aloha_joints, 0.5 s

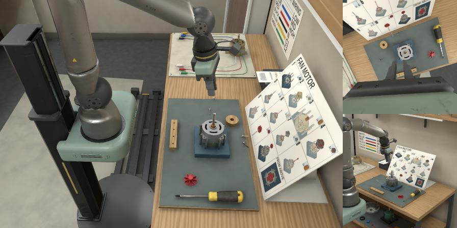R joints -13 -6 -14 122 -4 52 15, 427 -23 242, 22 -3 -98, -25 -97 -3, 18. Torso joints 470. Base. Camera 341 -717 802, -5 72 -69, 100 5 -2
[-0.220, -0.109, -0.248, 2.124, -0.065, 0.905, 0.266, 0.17, 0.470, 0.000, 0.000, 0.000]

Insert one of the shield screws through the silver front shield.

[-0.299, 0.022, -0.075, 1.854, 0.021, 1.175, 1.106, 0.17, 0.470, 0.000, 0.000, 0.000]
